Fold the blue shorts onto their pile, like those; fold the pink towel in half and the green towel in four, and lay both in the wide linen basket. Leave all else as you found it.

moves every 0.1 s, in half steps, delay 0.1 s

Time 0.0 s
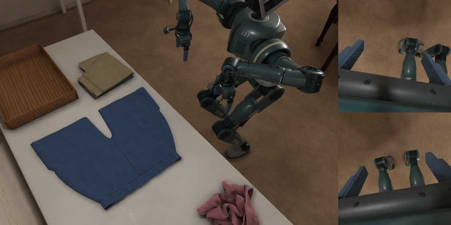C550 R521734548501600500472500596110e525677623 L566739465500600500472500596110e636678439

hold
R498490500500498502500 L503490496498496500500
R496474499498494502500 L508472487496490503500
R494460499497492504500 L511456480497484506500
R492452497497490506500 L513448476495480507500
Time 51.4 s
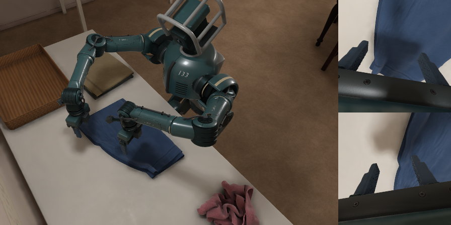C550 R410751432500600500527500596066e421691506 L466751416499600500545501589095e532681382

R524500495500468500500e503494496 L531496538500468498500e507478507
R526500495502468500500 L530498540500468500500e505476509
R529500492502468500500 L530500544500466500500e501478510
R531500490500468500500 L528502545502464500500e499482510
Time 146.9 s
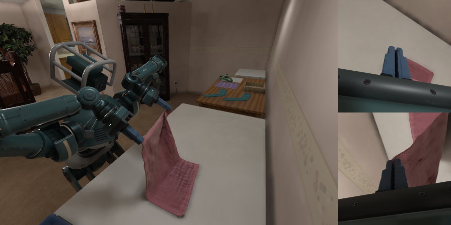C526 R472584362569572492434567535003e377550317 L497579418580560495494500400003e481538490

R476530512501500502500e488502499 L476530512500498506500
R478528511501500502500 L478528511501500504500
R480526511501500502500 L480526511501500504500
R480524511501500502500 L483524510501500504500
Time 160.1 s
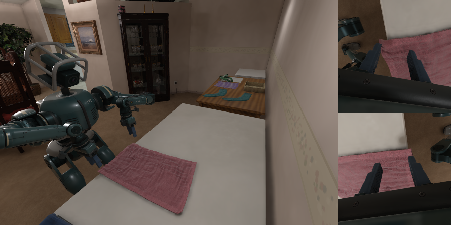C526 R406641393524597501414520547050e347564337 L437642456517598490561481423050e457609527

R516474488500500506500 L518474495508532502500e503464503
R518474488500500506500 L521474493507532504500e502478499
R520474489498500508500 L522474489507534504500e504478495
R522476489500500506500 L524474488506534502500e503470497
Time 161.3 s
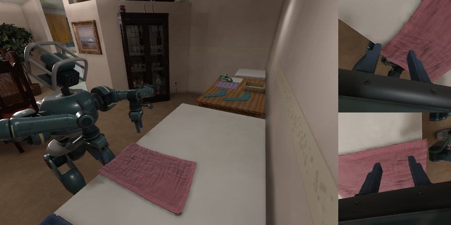C526 R419628385508600500412507547050e354560342 L451628449507600496492497400050e459592524

R523490492501500504500 L520490487503534503500
R523490494500500506500 L520490487503534503500e501482488
R523492492 L520492487503532503500e500476492
R523492492499500504500 L520492487502532501500
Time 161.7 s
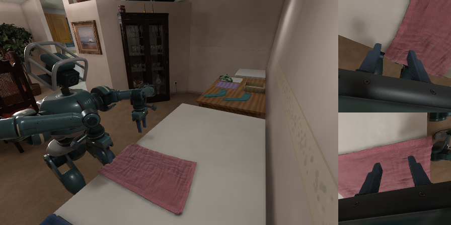C526 R425626384505600501412504547050e359559345 L456626446503600498465499406050e459589520

R523494494499500504500 L520494487502530501500
R523494494499500504500 L518494486501528502500
R521496493499500504500 L516496488501526502500
R518496495501500504500 L515498490503524503500
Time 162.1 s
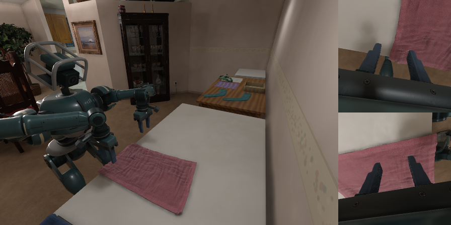C526 R429624382502600500412502547050e362559346 L459625444501600499448499415050e460589518

R516498496 L513498491502520501500e500486485
R509498496499500502500 L508500494500512500500
R502500499
hold
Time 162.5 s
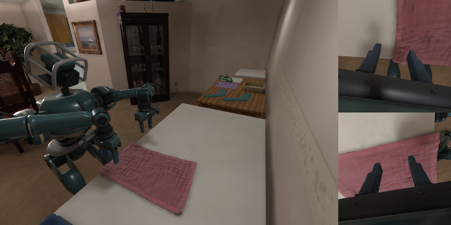C526 R432624381500600500412500547050e365560348 L462624442500600500438500422050e460587515

hold
R502502499500500500505 L502502499500504500505
R507502498 L505502495500510500500
R511504497 L506504493500514500500
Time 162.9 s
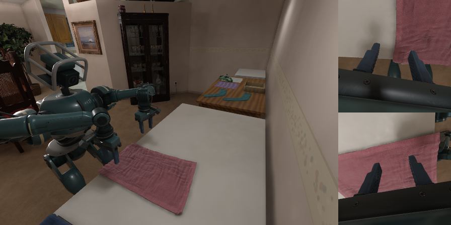C526 R432624381500600500412500547055e365560348 L462624442500600500436500423055e460587515

R511506497 L507506491500514500500
R513508497500498500500 L509508490500516500500
R514508496 L511508491500518500500
R516508496 L511510491500520500500
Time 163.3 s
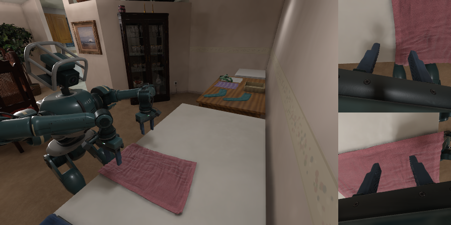C526 R435626381500600500411500546055e367561348 L464626440500600500428500431055e460588514

R516510496 L511510491500522500500
R518512497500498500500 L511512489500524500500
R518512495 L512514487500526500500
R518514495501498498500 L512516487501528498500
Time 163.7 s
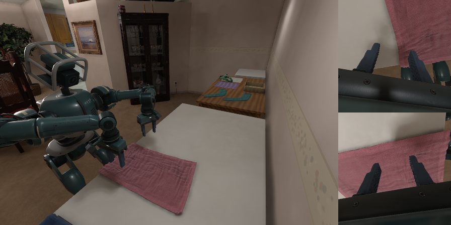C526 R439628380500600500411500546055e371563350 L466628437500600500416500446055e460590511

R518516495 L511516489501528498500
R518518495500498500500 L511516489500528500500
R518518495 L514518487500528500500
R518520495500498500500 L512520487500530500500
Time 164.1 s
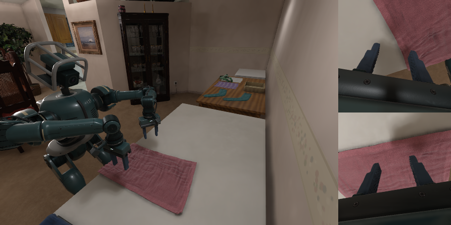C526 R442632379500600500411500545055e374566350 L469632435500600500406500465055e461592508

R518520495500496500500 L512520487500530500500
R518522495 L512522487500532500500e500506492
R518522495 L511522489500532500500e500506492
R518522495498498499500 L511522489500530500500e500508494
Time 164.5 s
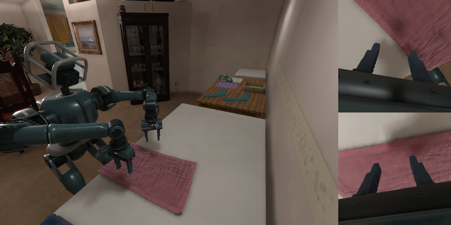C526 R446636378500600500410499543055e376568351 L471636432500600500401500485055e461593506

R518524497 L511524489498528499500e499508489
R518524495e510518507 L510524488500526500500
R516524494e514512508 L510522488500526500500
R516522496501498498500 L510522488500526500500
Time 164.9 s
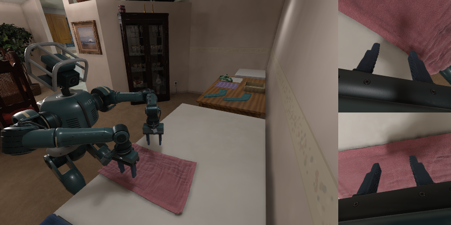C526 R450641376500600500409500542055e380571353 L474641429500600500400500508055e461594503

R513530497 L510528493500526500500
R512528495500498500500 L509526490498524499500
R509528496 L507526491498524499500
R509528498 L504528495500522500500
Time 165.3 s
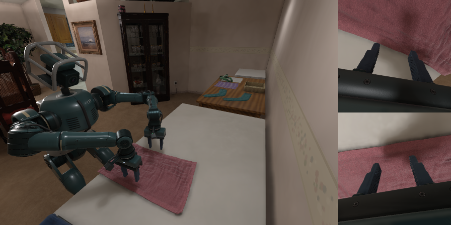C526 R452647376500600500409500541055e383575354 L476647427500600500403500526055e461597501

R509528498500498500500 L504528495500520500500
R506530500 L503528497500514500500
R504532499 L502530499500510500500
R502532501 L502530499501508498500
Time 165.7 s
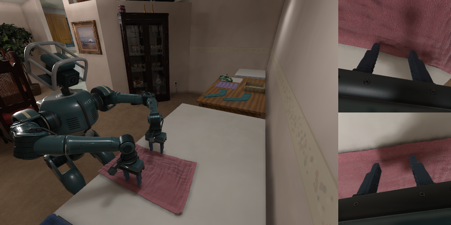C526 R454653376500600500408500540055e384578355 L476652427500600500407500536055e461599500

R502530499 L501532498501508498500
R500532500 L501530498500504500500
R500528500 L500526500
R500516500 L500516500
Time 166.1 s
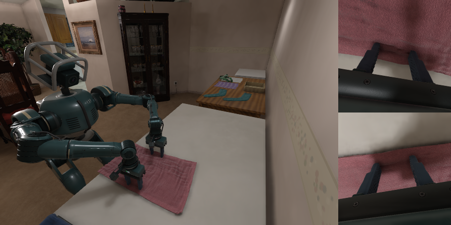C526 R454660375500600500408500540055e385582355 L477659426500600500408500540055e460603500

R500506500
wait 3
R500504500500500500493 L500508500500500500493
hold
hold
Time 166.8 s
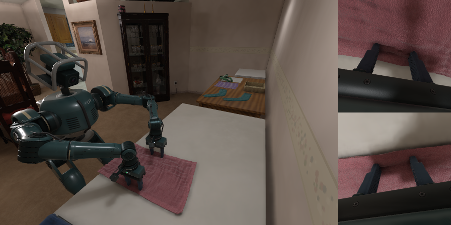C526 R454661375500600500408500540054e386583355 L477659426501600500408501540054e460603500

L499508502
R501504498500500500494 L499508502501500502494
hold
hold
